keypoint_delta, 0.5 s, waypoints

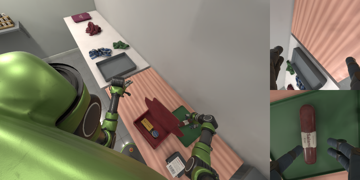R 470 933 269, 1 100 -1, 41 -1 -91, 50, tips 0 -34 145, 12 33 147, -12 33 147. L -72 753 501, 30 75 59, -46 66 -60, 126, tips 0 75 145, 12 -74 147, -12 -74 147. Base. Camera 1005, 0 84 55, 100 0 0

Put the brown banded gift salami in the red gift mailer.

R496506515505499499495501505t500499500i500501500m500501500 L500500501500500498499501499 B500500500
